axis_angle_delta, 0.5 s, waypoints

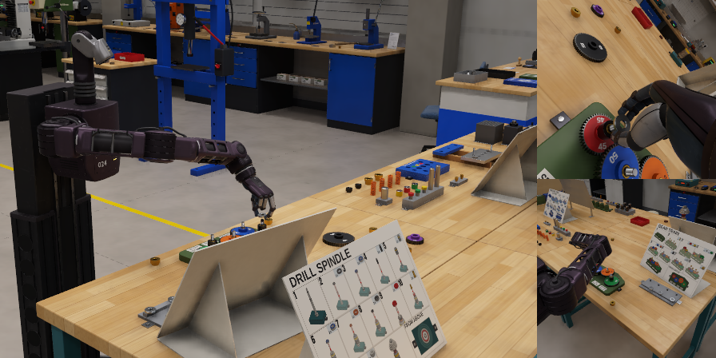R 578 142 959, 0 -2 -100, 100 -7 0, 22, tips 13 21 104, 20 55 105, 5 56 105, -9 35 47, -18 35 43. Base. Camera 1416 -1662 1671, -40 87 -29, 91 42 2

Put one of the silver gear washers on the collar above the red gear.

position: 0.0 0.0 -1.0; rotation: -1.00 -0.06 -0.03 1.3; gripper: 0.7; thumb: 0.1 0.9 -0.2; index: -0.1 -0.5 -0.1; middle: 0.0 -0.4 -0.1; ring: 0.0 0.0 0.0; little: 0.0 0.0 0.0
base: 0.0 0.0 0.0
